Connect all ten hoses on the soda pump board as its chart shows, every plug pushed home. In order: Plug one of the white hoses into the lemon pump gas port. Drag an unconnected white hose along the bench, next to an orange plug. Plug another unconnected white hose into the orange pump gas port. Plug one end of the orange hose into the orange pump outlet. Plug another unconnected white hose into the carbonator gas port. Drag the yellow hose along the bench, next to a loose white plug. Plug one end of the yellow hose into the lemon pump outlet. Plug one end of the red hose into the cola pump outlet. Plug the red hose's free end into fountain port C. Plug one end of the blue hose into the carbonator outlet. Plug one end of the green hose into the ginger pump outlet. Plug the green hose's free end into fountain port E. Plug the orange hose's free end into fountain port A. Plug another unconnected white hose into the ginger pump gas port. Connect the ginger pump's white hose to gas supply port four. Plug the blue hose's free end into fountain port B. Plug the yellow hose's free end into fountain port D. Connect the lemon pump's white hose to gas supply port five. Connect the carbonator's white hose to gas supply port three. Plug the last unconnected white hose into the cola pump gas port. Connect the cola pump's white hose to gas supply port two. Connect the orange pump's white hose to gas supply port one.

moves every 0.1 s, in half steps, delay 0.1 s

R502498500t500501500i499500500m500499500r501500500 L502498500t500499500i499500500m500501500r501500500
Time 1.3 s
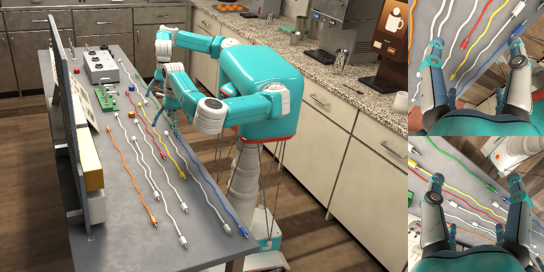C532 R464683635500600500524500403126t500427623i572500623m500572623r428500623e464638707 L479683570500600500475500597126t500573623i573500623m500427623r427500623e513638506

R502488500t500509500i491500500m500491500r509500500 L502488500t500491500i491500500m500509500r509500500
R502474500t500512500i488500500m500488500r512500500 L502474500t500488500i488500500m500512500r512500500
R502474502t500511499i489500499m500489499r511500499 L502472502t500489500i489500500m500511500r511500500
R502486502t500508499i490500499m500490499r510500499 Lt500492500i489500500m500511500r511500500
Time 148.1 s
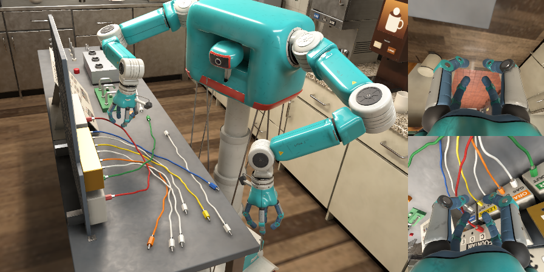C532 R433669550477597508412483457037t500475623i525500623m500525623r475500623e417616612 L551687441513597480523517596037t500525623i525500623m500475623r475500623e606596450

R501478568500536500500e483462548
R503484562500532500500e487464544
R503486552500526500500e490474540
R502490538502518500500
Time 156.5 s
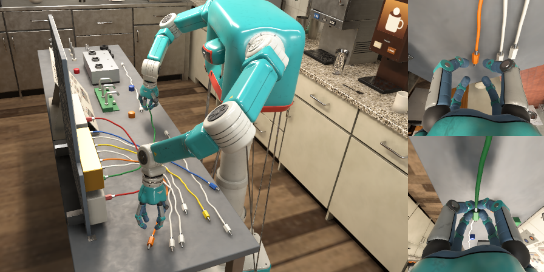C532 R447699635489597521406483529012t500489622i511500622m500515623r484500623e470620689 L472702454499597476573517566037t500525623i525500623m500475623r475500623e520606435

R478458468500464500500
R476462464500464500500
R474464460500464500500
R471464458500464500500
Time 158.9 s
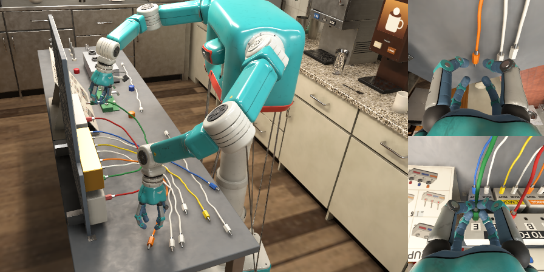C532 R405670583478597490466483408013t500489622i511500622m500515623r484500623e449604651 L471702454499597476573517566037t500525623i525500623m500475623r475500623e520606435

R494514498
hold
hold
hold
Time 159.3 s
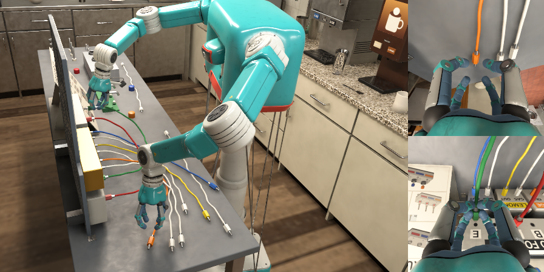C532 R403675582478597490466483408013t500489622i511500622m500515623r484500623e449605649 L471702454499597476573517566037t500525623i525500623m500475623r475500623e520606435

R496492498500498498500 L502512500500504500500
R492490496502496494500 L502528500500508500500
R490492494 L502542500500512500500
R490496494 L502546498500512500500
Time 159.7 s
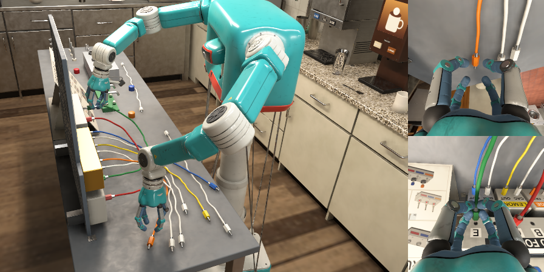C532 R402674582480598490467484407013t500489622i511500622m500515623r484500623e449605647 L472705454499597476575517564037t500525623i525500623m500475623r475500623e520608435

R492496496 L502540500500508500500
R492496498 L502530500e490518510
R492496498 L502524500
R492498496 L500518500
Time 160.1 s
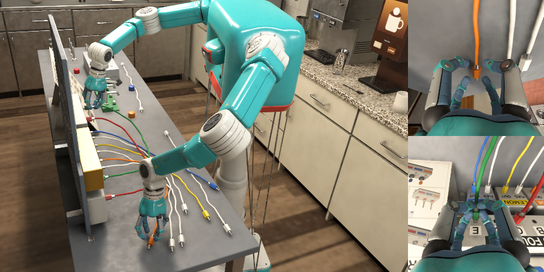C532 R399674581481598491467485407013t500489622i511500622m500515623r484500623e448605645 L472714454497597476579517559037t500525623i525500623m500475623r475500623e518613438

R492498496 L502510502
R492496496t500520487i473500480m500469479r530500479
R492496496t500522485i470500476m500466475r533500476 Lt500502501i502500501
Rt500524482i468500472m500464471r536500472
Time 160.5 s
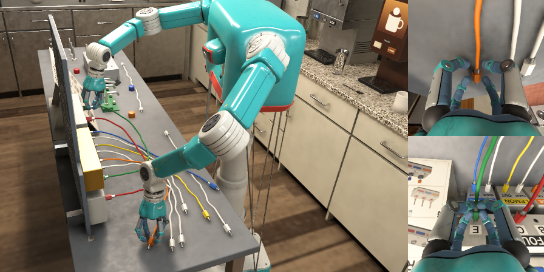C532 R399674580481598491467485407012t500489622i511500622m500515623r484500623e448605643 L471716454497597476579517559035t500523622i523500622m500475623r475500623e517615438

Lt500503501i503500501
Lt500503502
R492498496i468500473 Lt500499501i499500501m500504500r504500500
R488496494 Lt500497501i497500501m500505500r505500500
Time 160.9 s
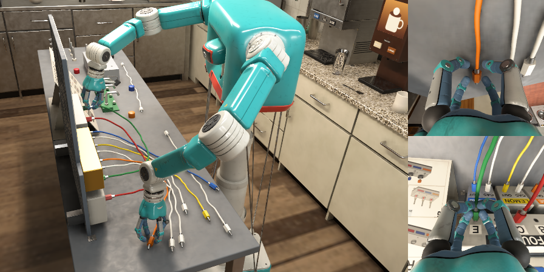C532 R398674580481598491467485407012t500490622i511500622m500515623r484500623e448605643 L471716454497597476579517559035t500523622i523500622m500475623r475500623e517614438

R486496492 Lt500497501m500505500r505500500
R484496492 Lt500497501i497500501m500505500r505500500
R480496490 Lt500497501i497500501m500505500r505500500
R480494490 Lt500496501i496500501m500505500r505500500
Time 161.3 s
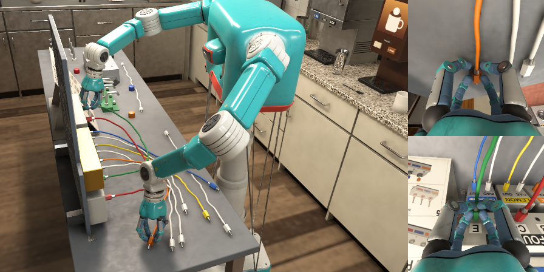C532 R397674580481598491467485407012t500490622i511500622m500515623r484500623e449606641 L472716455497597477579517559026t500519623i520500623m500480623r480500623e517615438

R480494492 Lt500496501i496500501m500505500r506500500
Lt500496501i496500501m500501500r501500500
R488494494 Lt500496500i496500500
Lt500501500i495500500m500500499r500500499
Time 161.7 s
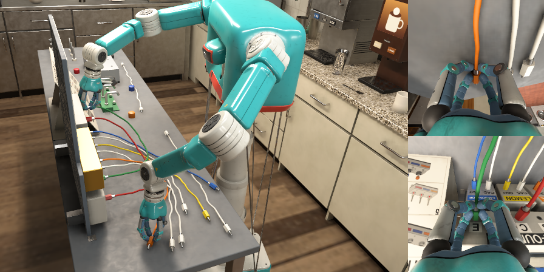C532 R396674579482598491467485407012t500490622i511500622m500515623r484500623e449606639 L472716455497597476579517559017t500513624i514500623m500482624r483500624e517615438

Lt500500499i498500500m500502499r503500499
Lt500489494i485500491m500517491r518500491
Lt500479487i473500480m500530481r530500480
R490496494t500524483m500464472r535500472 L500502496t500473481i465500470m500537471r537500470
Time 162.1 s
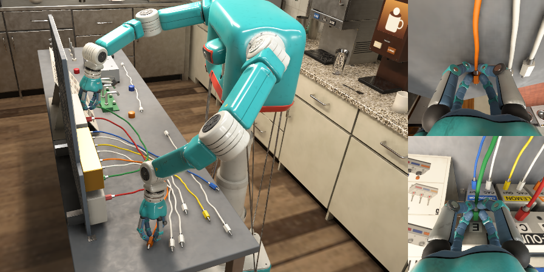C532 R396674579482598491467485407012t500490622i511500622m500515623r484500623e449606639 L472716455497597476579517559016t500512623i512500623m500483623r483500623e517615438

R494496496t500516489i477500482m500473481r527500481 L500486496t500475482
R500496500t500499498i497500496m500492495r508500495 L500466496500502500500i467500472
Rt500487501i512500501m500508500r493500500 L498440498500506500500t500481488i474500480m500530480r531500479
Rt500485502i515500502m500511501r490500501 L498422504500510500500t500483489i476500483m500527482r528500482
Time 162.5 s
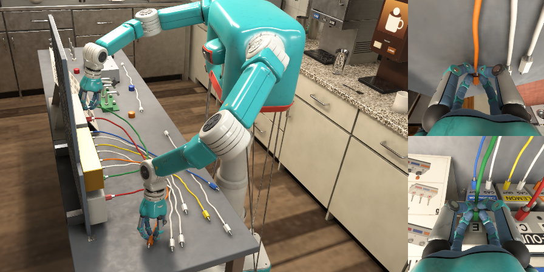C532 R396674579481598491467485407014t500489622i512500621m500515623r484500623e449606640 L472713454497597476579517559012t500510622i510500622m500484623r484500623e518613437

Rt500487502i515500502m500512501r489500501 L492412518500518500500
R504494500t500495501i507500501m500508501r491500501 L482416536500526500500e494452492
R508480504i502500500m500505500r493500500 L471432558500528500500e472468506
R514466510t500501500i499500500m500502500 L461448576500528498500
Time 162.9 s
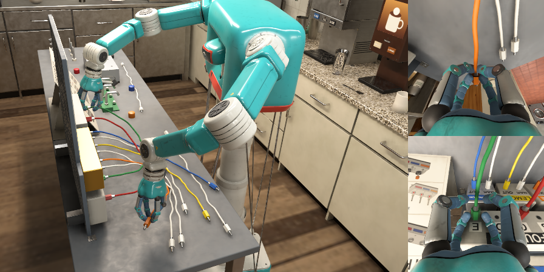C532 R396673579481598491467484407039t500474623i526500623m500527623r474500623e448604642 L469694460492597477588518545012t500510622i510500622m500484623r484500623e518601435

R530454520500496500500m500499500r500500501 L457458587500526498500
R540448534500490500500m500498500r503500500 L457462589500526500500
R541468558500480500500r504500500 L459464588500526500500
R537498574500470500500e513486590 L457464589502526500500
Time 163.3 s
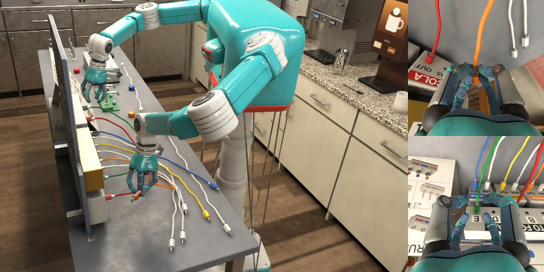C532 R403663585480598489472484405038t500475623i525500623m500526623r473500624e448600655 L459686478489597478595517526012t500510622i510500622m500484623r484500623e506601441

R533516580500464500500m500499500e519496586 L457466589502526500500e441498545
R531520580500464500500 L457466589500526500500e439492549
R531526578500464500500 L457464589500526500500
R529530576500464500500 L457464587500526502500
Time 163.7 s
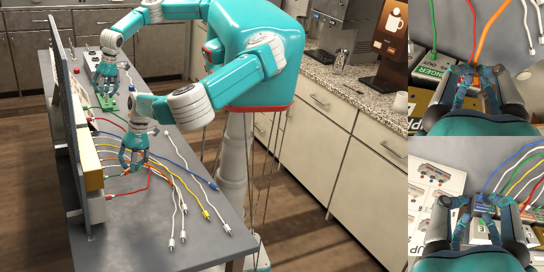C532 R409667600483597486494484401037t500475623i525500623m500526623r475500623e452599669 L451679495485597481598517510012t500510622i510500622m500484623r484500623e496601449

R527532574500464500500 L457464587500524502500
R527534574500464500500 L457466589500526500500
R529536574498464500500 L457464589502526500500
R529538574498464500500 L457464589502526500500
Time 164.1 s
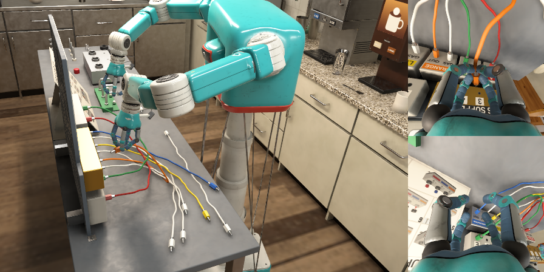C532 R415674616487597481521484403037t500475623i525500623m500525623r475500623e459601684 L441672514482597484598517490012t500510622i510500622m500484623r484500623e485600462

R529538574500464500500 L459464586500526500500e459484572
R527536572500464500500 L459468584500526502500e465482570
R527536572500464500500 L457484573500522502500
R527536572500464500500 L457504557500518500500
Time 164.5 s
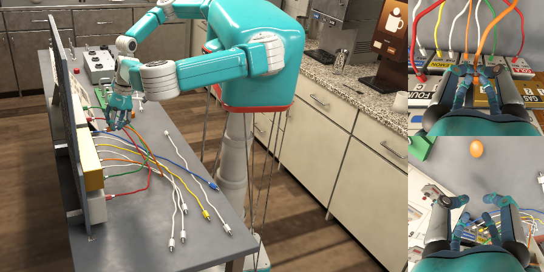C532 R421683632493597478546483413037t500475623i525500623m500525623r475500623e467602694 L432665533479597488594517471012t500510622i510500622m500484623r484500623e476597477

R527538572500464500500 L464526528
R527538572498464500500 L474538504502504502500
R527536572498464500500 L482538492
R527534570500464502500 L488526492
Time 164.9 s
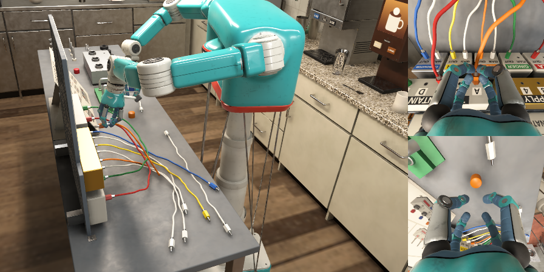C532 R426692647500597476568483428037t500475623i525500623m500525623r475500623e474603701 L424670541478597490591517463012t500510622i510500622m500484623r484500623e473601487

R525532566500466502500e518506514 L496514498500500500500
R521528556500472500500e514504510
R516520540500480500500e512506508
R512514526500486500500e510506506
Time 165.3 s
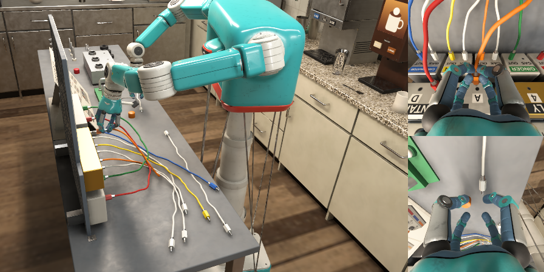C532 R431699661505597476583483447037t500475623i525500623m500525623r475500623e479604704 L422674540478597491591517463012t500510622i510500622m500484623r484500623e474603488

R506504514e500502500
hold
hold
hold
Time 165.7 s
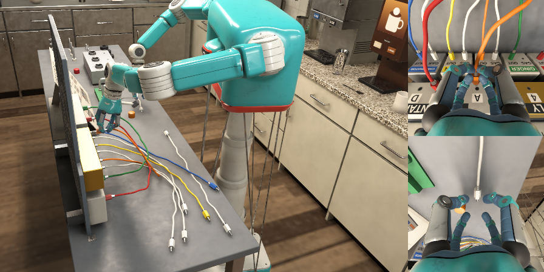C532 R433701665506597477586483452037t500475623i525500623m500525623r475500623e480605705 L422674540478597491591517463012t500510622i510500622m500484623r484500623e474603488

R504512500 L498494496
R506528502500502500500 L494492492
R508540504500504500500 L492494490
R506546502500504500500 L490496492
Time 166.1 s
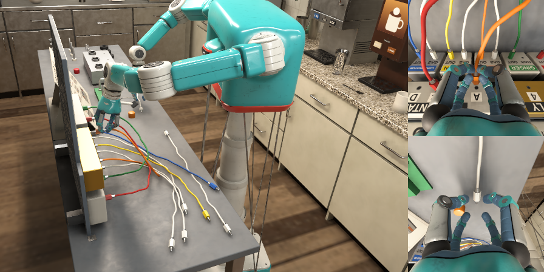C532 R433705665506597477586483452037t500475623i525500623m500525623r475500623e479607704 L421674539478597491591517463012t500510622i510500622m500484623r484500623e474603487

R504542502 L492496496
R504532500 L494496498
R502524500500502502500 L492496496
R502518500 L492498496
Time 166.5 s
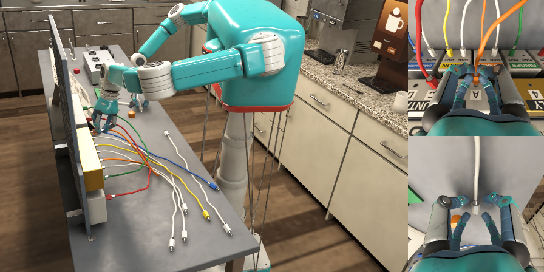C532 R434715665506597476585483450037t500475623i525500623m500525623r475500623e479614701 L418674538478597491591517463012t500510622i510500622m500484623r484500623e474603488

R502510500 L492498496t500480487i473500479m500530479r531500478
L492498494t500478484i470500475m500533475r534500474
L492498494t500476482i468500472m500536472r537500471
Rt500498501 L492498494498500500500
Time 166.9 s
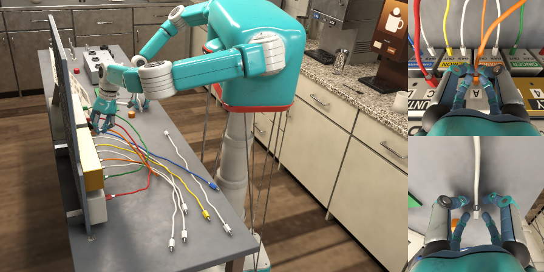C532 R434716665504597477585484449036t500476623i525500623m500525623r475500623e479615701 L418674538478597491591517463012t500510622i510500622m500484623r484500623e474603488

Ri501500501
L494498496
hold
Rt500503501i496500501m500495500r505500500 L496498498
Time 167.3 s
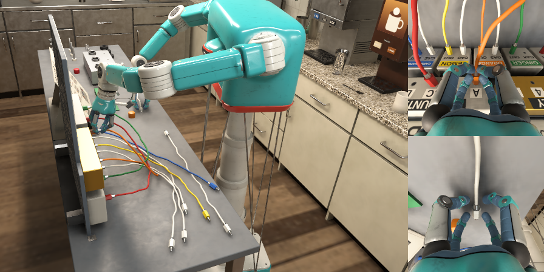C532 R434716665504597477585484449036t500476623i524500623m500525623r475500623e479615701 L417674537478597490591517462012t500510622i510500622m500485623r484500623e473603489

Rt500504501 L492498494
Rt500504500i496500500m500495500r505500500 L488498492
Rt500505500i495500500m500495500r506500500 L484498488
Rt500504500i496500500m500495500r505500500 L480498486
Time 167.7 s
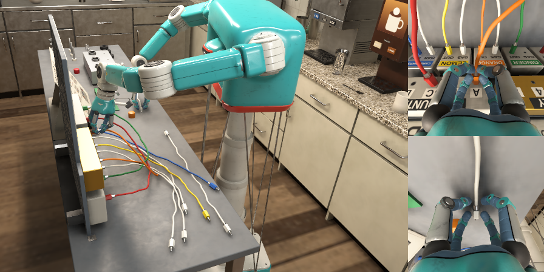C532 R434716666504597477585484449027t500480623i520500623m500521623r479500623e479615701 L417674537478597490591517462012t500510622i510500622m500485623r484500623e473603489

Rt500504501i496500501m500495500r506500500 L478496488
Rt500504501i496500501m500495500r501500500 L478496488
Rt500504500i496500500m500500499
Rt500499500i495500500m500500499 L486498490
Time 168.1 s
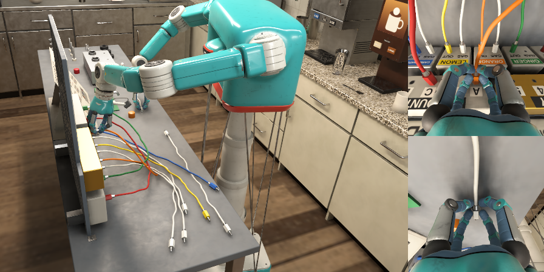C532 R434716665505597477585484449018t500486623i515500623m500517624r483500624e479615701 L415673537479597491591516462012t500510622i510500622m500485623r484500623e473603490

Rt500504498i494500497m500492497r508500497
Rt500514492i480500488m500477488r523500487
Rt500523485i469500476m500466477r534500476
R500502498t500525482i466500471m500463471r537500470
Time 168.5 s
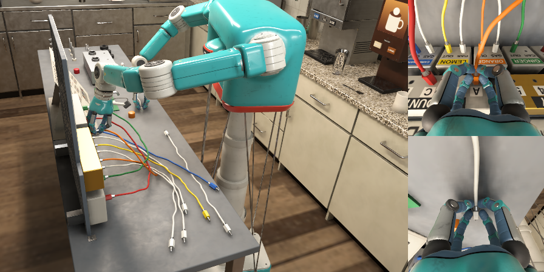C532 R434716665505597476585484449015t500488623i512500623m500516623r484500623e479615701 L415673537479597491591516462012t500510622i510500622m500485623r484500623e473603490

R502494498r537500470 L488498492t500478484i470500475m500534474r535500473
R504478500 L496498494t500489492i483500487m500522486r523500485
R510460498 L500498496t500506499i504500498m500502497r502500497
R528448488500502500500 Lt500515501i515500501m500491500r491500500
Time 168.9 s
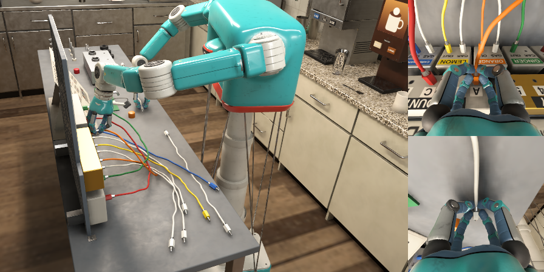C532 R435715665505597476585483449013t500489622i511500622m500515623r484500623e480614702 L415673537478597490591517462012t500510622i510500622m500485623r484500623e473603489

R552446477500506498500 L502498498t500515502i516500502m500489501r490500501
R568450463500510498500 Lt500511502i514500502m500489501r489500501
R571456449500516500500 L506492502t500503501i506500502m500494501r495500501
R561458435500522500500 L512478504i501500500m500499500r499500500
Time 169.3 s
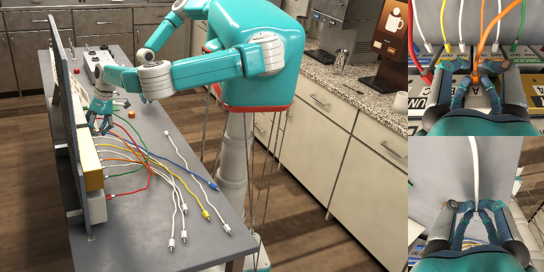C532 R444704660505597477582483446013t500489622i511500622m500515623r484500623e484605708 L415674536478597490591517463037t500525623i525500623m500475623r476500623e473603489

R549458427498530500500e498488500 L522460506t500499500i499500500
R533456422498534500500 L536450502500496500500e502466472
R523454418500536498500 L548456485500492500500m500501500
R517456418500538498500 L555484453500486500500
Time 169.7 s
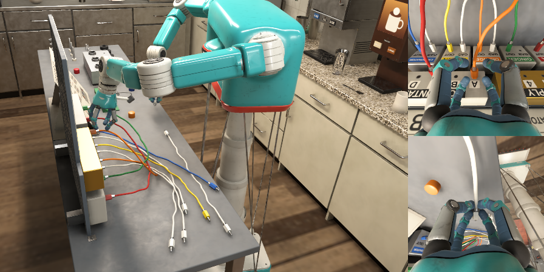C532 R455694643499597476568483428013t500489622i511500622m500515623r484500623e483602708 L421665537478597490592517464038t500525623i526500623m500474623r474500623e474597483

R513458418500540500500 L557512425500482500500
R507456420500538500500 L555524413500480498500
R501456424500538500500 L553524415500478498500
R499458426500538498500 L553524417500478500500e541502434
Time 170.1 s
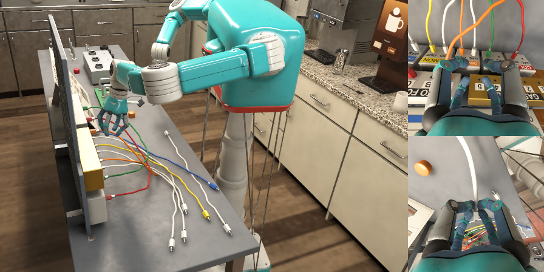C532 R457687627493597477548483414013t500489622i511500622m500515623r484500623e479607704 L431667523479597487595517475037t500525623i526500623m500475623r474500623e479598470

R497456426500538498500 L553526417500480500500
R493456428500538500500 L553526415500480500500
R489456430500538500500 L553526415500480500500
R487456430500538500500 L553526415498480500500
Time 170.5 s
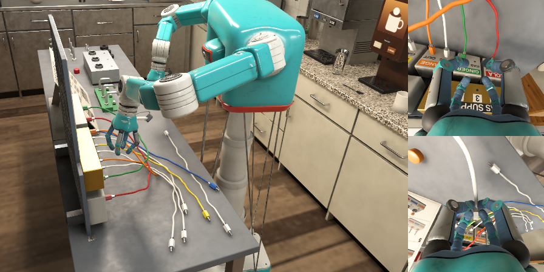C532 R456678611487597480522483404013t500489622i511500622m500515623r484500623e470613693 L442673504482597485598517491037t500525623i526500623m500475623r474500623e490599455

R487458434500536500500 L553526417500480500500
R487462440500532500500 L553524417500478500500
R491468450500526500500 L551524417500480500500e557492457
R494476466500518500500 L547522427500482498500
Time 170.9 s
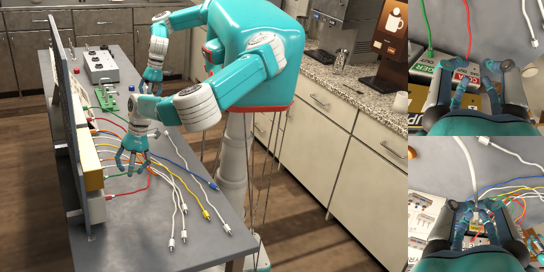C532 R452669597482597484495483402013t500489622i511500622m500515623r484500623e461617678 L453680486484597482598517506037t500525623i526500623m500475623r474500623e503599443

R496484480500512500500 L541518438498484498500
R500492492 L529510456498490500500
L518506472500494500500
L508502488
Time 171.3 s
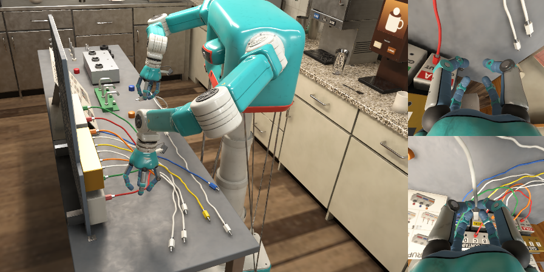C532 R451666592481597486485483402013t500489622i511500622m500515623r484500623e458618671 L462684472487597479597517517037t500525623i526500623m500475623r474500623e513598436

L504498498500498500500
hold
hold
B500500502
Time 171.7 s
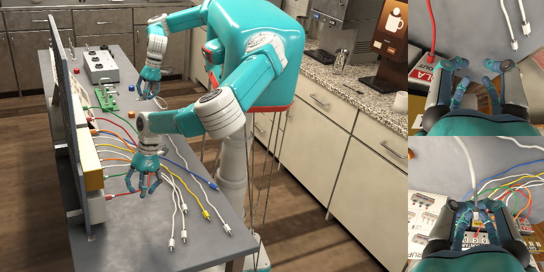C532 R451666592481597486486483402013t500489622i511500622m500515623r484500623e458618671 L463685470487597480597517519037t500525623i526500623m500475623r474500623e514598436

B499500508
B498500520
B497500533
R504496498 B496501544
